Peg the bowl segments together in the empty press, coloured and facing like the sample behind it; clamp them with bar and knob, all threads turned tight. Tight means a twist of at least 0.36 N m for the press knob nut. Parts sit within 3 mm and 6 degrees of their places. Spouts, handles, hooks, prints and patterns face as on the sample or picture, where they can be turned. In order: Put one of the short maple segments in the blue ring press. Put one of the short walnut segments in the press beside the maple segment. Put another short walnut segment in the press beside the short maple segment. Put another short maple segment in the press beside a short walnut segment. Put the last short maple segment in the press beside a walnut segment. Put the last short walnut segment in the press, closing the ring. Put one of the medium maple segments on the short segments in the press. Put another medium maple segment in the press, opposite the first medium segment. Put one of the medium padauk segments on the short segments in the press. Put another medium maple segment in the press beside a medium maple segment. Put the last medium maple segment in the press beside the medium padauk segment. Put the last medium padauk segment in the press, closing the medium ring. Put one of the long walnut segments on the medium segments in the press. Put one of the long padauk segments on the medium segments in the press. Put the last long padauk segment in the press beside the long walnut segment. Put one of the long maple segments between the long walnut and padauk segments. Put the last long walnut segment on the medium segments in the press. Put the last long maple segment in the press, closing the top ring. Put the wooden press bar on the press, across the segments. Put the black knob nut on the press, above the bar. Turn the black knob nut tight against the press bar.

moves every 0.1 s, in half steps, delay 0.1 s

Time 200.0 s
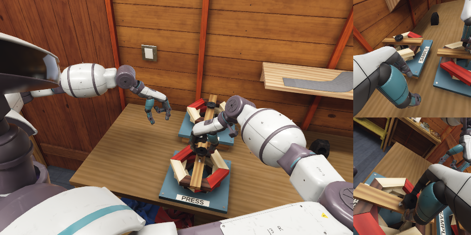C537 R529670421499600499407499536023t522527653i523587655m508556579e584606310 L482665470512597477410500456032t521478653i522406655m508446593e339617452

R493510484498500502500
R498510491498500502500
R500508498
R500506502
R500506502
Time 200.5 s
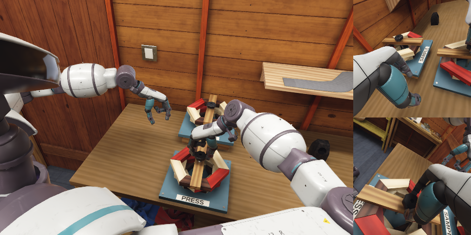C537 R528672418498600498407499536023t522527653i523587655m508556579e585608307 L482665470512597477410500456032t521478653i522406655m508446593e339617452

R500506500
R500506498
hold
hold
R500500500
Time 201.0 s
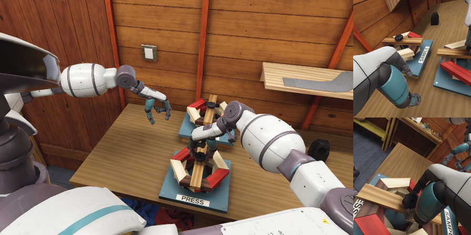C537 R528673418498600498407499536023t522528653i523587655m508556579e585608307 L482665470512597477410500456032t521478653i522406655m508446593e339617452

hold
R500502500
R500506500500502500500
R500512500500504500500e500496498
R500510500500514500500
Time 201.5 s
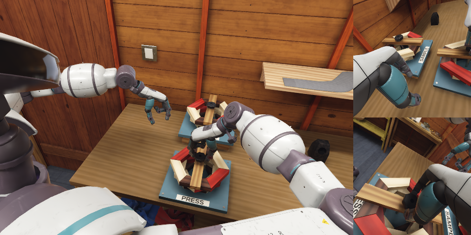C537 R528674418498600498407499537023t522528653i523587655m508556579e585609307 L482665470512597477410500456032t521478653i522406655m508446593e339617452

R500504500500524500500
R502502498500532500500
R502500498500534500500
R500500498502536500500
R500502498502536500500e508482471
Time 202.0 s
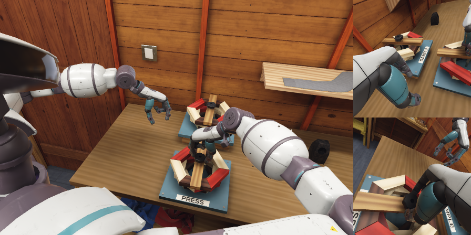C537 R528675418497600498419499559023t521528653i523587655m508556579e586607302 L482665470512597477410500456032t521478653i522406655m508446593e339617452

R500500498500530500500
R500500498500522500500
hold
hold
hold
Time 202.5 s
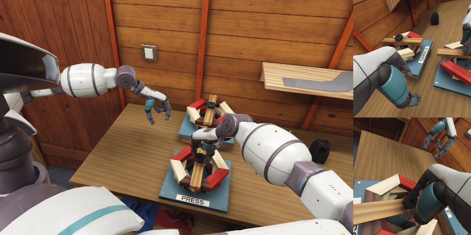C537 R528675418496600499433499574023t521528653i523587655m508556579e587604297 L482665470512597477410500456032t521478653i522406655m508446593e339617452

Rt502506499i501493499
R500500500500502498500t499500500i500499500
Rt500499500i500501500
R502500498500500500500
R502502498502500502500t501499500i500501500
R505504497506500503500
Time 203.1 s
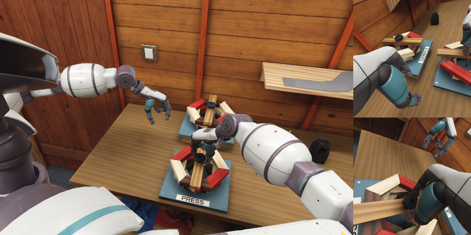C537 R528675418497600499433499574026t521526653i523589655m508556579e587603297 L482665470512597477410500456032t521478653i522406655m508446593e339617452

R508508491511500506500t500495500i499504500m500500501
R510510490515500509500t500492500i499509499m500499506
R508510489513500507500t500490500i499512499m500498509
R505506493509500504500t500489500i499514499m500498509
Rm500500507
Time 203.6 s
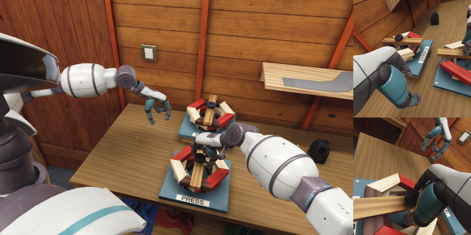C537 R529677416492599509434488574040t521517653i521601654m508554586e588608290 L483665470512597477410500456032t521478653i522406655m508446593e339617452

R500500500502500502500i500503500m500501505
Ri500498500
hold
Rm500500501
R503500496
R511500494
